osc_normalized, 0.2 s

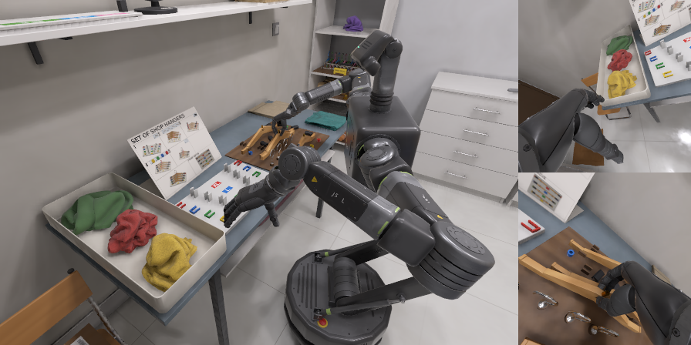R 376 -481 115, 0 -1 -100, 93 -38 1, 9, tips 15 36 124, 24 60 125, 6 59 125, -10 40 60, -21 40 54. L 354 381 295, 0 0 -100, -100 0 0, 96, tips 15 12 123, 21 -106 124, 4 -106 125, -13 -107 122, -28 -104 102. Base. Camera 250 896 806, 14 -81 -57, -99 -17 0

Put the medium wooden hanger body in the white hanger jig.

[0.076, 0.232, 0.103, 0.001, -0.002, -0.007, 1.00, 0.000, 0.000, 0.000, 0.000, 0.000, 0.000, 0.000, 0.000, 0.000, 0.000, 0.000, 0.000, -0.001, 0.004, -0.007, -0.003, 0.000, 0.001, 0.000, 0.000, 0.000, -1.00, 0.000, 0.000, 0.000, 0.000, 0.000, 0.000, 0.000, 0.000, 0.000, 0.000, 0.000, 0.000, 0.000, 0.000, 0.000, 0.000, 0.000, 0.000]
